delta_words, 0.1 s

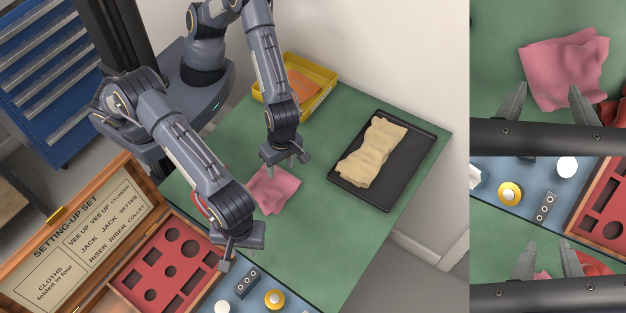R -78 909 351, 0 100 0, -99 0 15, 30. L 22 1019 630, -4 100 -5, -85 -6 -52, 55. Camera 1091, -9 83 55, 99 10 0

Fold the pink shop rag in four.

R right 0 L right 5 up 2 away 6 ccw 8
